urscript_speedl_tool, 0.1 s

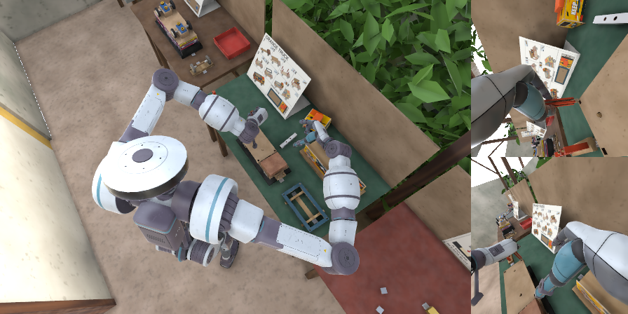R 201 1334 725, -73 64 24, 31 -1 95, 79, tips 21 -10 153, 22 125 154, 8 54 93. L -30 1408 899, -38 64 67, -82 9 -56, 1, tips 22 -44 153, 24 -74 154, 9 -55 79. Base. Camera 1574, -8 91 41, 100 9 0

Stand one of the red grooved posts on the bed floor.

speedl(in_tool([0.000, 0.000, 0.000, 0.00, 0.00, 0.00]), a=5) # right
rq_move(84) # right
set_thumb([0.000, 0.000, 0.000]) # right
set_index([0.000, 0.000, 0.000]) # right
set_middle([0.000, 0.000, 0.000]) # right
speedl(in_tool([0.003, 0.008, -0.004, -0.01, -0.01, 0.15]), a=5) # left
rq_move(254) # left
set_thumb([0.000, 0.000, 0.000]) # left
set_index([0.000, 0.000, 0.000]) # left
set_middle([0.000, 0.000, 0.000]) # left
set_base([0.000, 0.000, 0.00])
